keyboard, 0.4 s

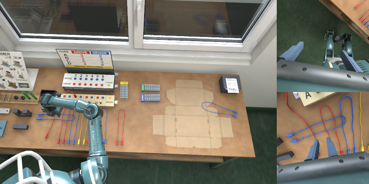R -513 1343 504, -5 100 -5, 99 4 -16, 23. L -709 1080 109, 0 100 0, 94 0 34, 110. Base. Camera 2196, 1 89 45, 100 -1 0

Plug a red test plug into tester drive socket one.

R> a47 f17 s55 k24 e2 j4
